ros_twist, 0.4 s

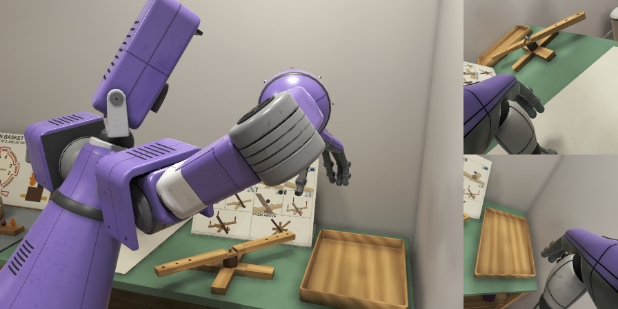R 404 -267 381, 0 0 -100, 100 0 0, 96, tips 15 -12 123, 21 106 124, 4 106 125, -13 107 122. L 379 483 90, -1 -1 -100, -34 94 -1, 58, tips 15 -11 124, 21 -83 126, 4 -83 126, -12 -84 122. Base. Camera -340 -862 699, 62 74 -26, 76 -65 0

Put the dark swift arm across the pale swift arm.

right_twist: {linear: {x: 0.000, y: 0.000, z: 0.000}, angular: {x: 0.00, y: 0.00, z: 0.00}}
right_gripper: {position: 0.096}
right_thumb: {thumb_x: 0.000, thumb_y: 0.000, thumb_z: 0.000}
right_index: {index_x: 0.000, index_y: 0.000, index_z: 0.000}
right_middle: {middle_x: 0.000, middle_y: 0.000, middle_z: 0.000}
right_ring: {ring_x: 0.000, ring_y: 0.000, ring_z: 0.000}
left_twist: {linear: {x: -0.065, y: 0.201, z: -0.038}, angular: {x: 0.01, y: -0.02, z: 0.30}}
left_gripper: {position: 0.058}
left_thumb: {thumb_x: 0.000, thumb_y: 0.000, thumb_z: 0.000}
left_index: {index_x: 0.000, index_y: 0.000, index_z: 0.000}
left_middle: {middle_x: 0.000, middle_y: 0.000, middle_z: 0.000}
left_ring: {ring_x: 0.000, ring_y: 0.000, ring_z: 0.000}
cmd_vel: {linear: {x: 0.000, y: 0.000}, angular: {z: 0.000}}
